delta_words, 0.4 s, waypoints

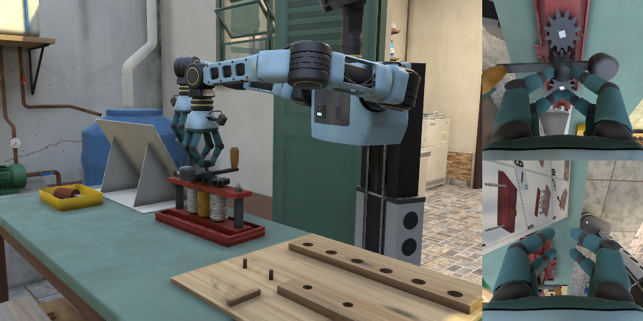R -167 144 1420, 0 100 -1, 73 0 68, 20, tips 19 -18 131, 19 18 131, -19 18 131, -19 -18 131. L -103 181 1172, 0 100 0, -73 0 -68, 20, tips 19 18 130, 19 -18 130, -19 -6 126, -19 6 127. Base. Camera 363, 0 15 99, 100 0 0

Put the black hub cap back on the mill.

R right 0 tipaway 0 open 1t500500500i500500500m500500500r500500500 L down 10 tipaway 0 close 15t500488496i500519493m500505497r500495497 B500500500
